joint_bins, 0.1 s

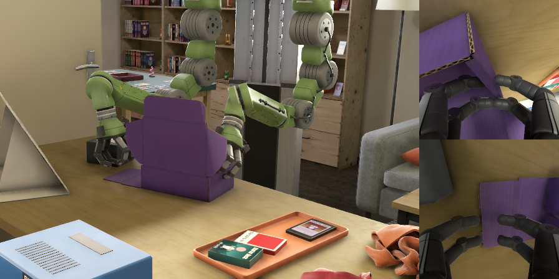R joints 20 3 41 68 131 154 17, 506 -287 789, 3 26 -97, 10 96 26, 24, tips 18 -20 131, 18 20 130, -18 20 131, -18 -20 131. L joints -21 -22 54 81 143 92 55, 555 59 816, 59 -5 -80, 39 89 23, 9, tips 19 14 132, 18 -10 125, -18 2 127, -18 13 127. Torso joints 629. Base. Camera 1928 592 1283, -90 -36 -24, -38 92 2

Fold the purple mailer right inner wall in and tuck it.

128 129 121 130 134 121 133 49 128 128 128 128 128 128 128 128 128 128 128 128 128 128 128 128 128 128 128 0 128 128 128 128 128 128 128 128 128 128 128 128 128 128 128 128
